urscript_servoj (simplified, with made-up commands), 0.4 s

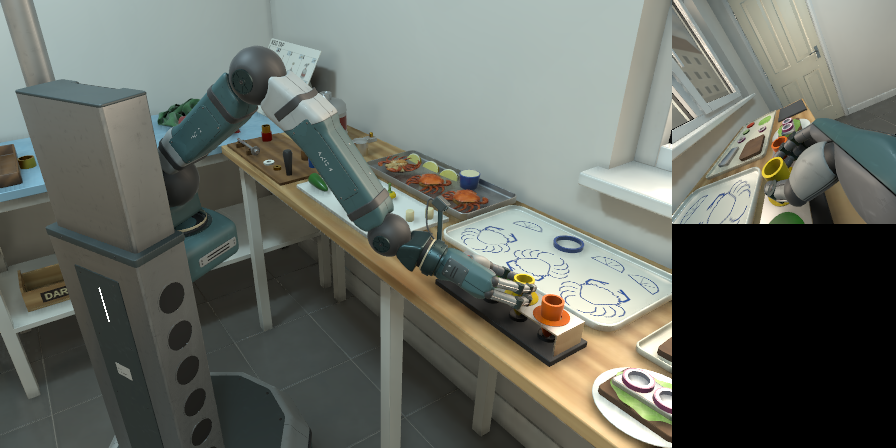R joints 85 41 102 -34 78, 161 -711 82, 65 -66 -37, -72 -69 -3, 28, tips 15 24 125, 24 67 126, 6 68 125. Torso joints 475. Base. Camera -632 -863 605, 74 48 -46, 53 -85 -4
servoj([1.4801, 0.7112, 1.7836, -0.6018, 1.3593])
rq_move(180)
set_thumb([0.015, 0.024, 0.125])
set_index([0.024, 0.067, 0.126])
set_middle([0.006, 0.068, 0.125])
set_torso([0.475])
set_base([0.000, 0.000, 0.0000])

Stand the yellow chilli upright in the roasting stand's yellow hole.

servoj([1.4802, 0.7198, 1.7840, -0.6096, 1.3590])
rq_move(220)
set_thumb([0.016, 0.030, 0.124])
set_index([0.023, 0.063, 0.125])
set_middle([0.006, 0.067, 0.125])
set_base([0.000, 0.000, -0.0001])
